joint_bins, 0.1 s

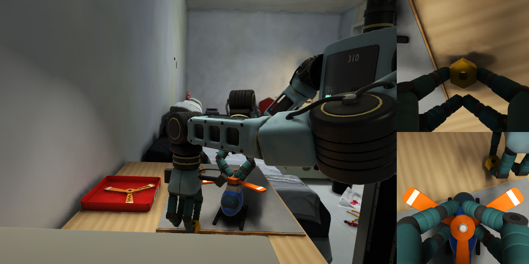R joints 28 27 -47 123 48 -86 82, 390 8 890, 17 50 -85, 95 -32 0, 2, tips 19 -11 128, 19 6 127, -19 21 131, -19 -20 131. L joints 63 24 -76 79 -115 87 124, 514 99 810, 0 0 -100, 31 95 0, 26, tips 18 21 131, 19 -21 131, -19 -6 126, -19 6 126. Torso joints 686. Base. Camera 516 612 1114, -5 -98 -18, -100 5 3

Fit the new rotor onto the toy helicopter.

128 128 128 128 128 128 128 5 128 128 128 128 129 128 128 129 128 128 128 128 130 129 129 130 129 131 129 25 128 128 128 128 128 128 128 128 128 128 128 128 128 128 128 128
